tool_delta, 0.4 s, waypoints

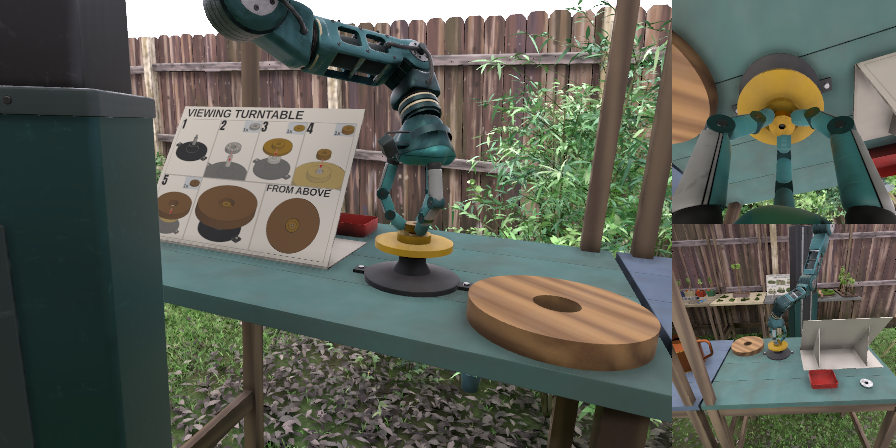R 124 146 680, -3 100 4, -34 -5 94, 23, tips 0 -22 151, 16 9 151, -17 10 151. Base. Camera 239, 1 22 98, 100 -3 0

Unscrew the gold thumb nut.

R498497498501502418485t500526486i475481481m525482482 B500500500
